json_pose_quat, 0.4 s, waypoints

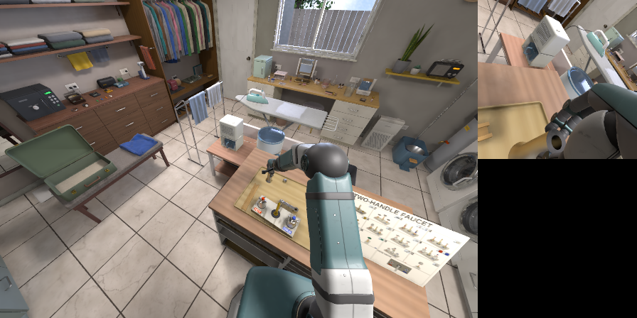R 662 215 191, 2 -4 -100, 93 37 1, 22, tips 16 27 124, 24 65 125, 6 65 126. Base. Camera 17 199 941, 66 22 -72, 32 -95 0
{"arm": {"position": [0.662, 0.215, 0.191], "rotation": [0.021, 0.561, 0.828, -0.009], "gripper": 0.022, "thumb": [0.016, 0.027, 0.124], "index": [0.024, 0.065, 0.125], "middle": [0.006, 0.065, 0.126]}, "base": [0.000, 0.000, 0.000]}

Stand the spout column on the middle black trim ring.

{"arm": {"position": [0.539, 0.154, 0.251], "rotation": [0.018, 0.575, 0.818, -0.012], "gripper": 0.007, "thumb": [0.017, 0.046, 0.119], "index": [0.022, 0.055, 0.123], "middle": [0.006, 0.055, 0.122]}}
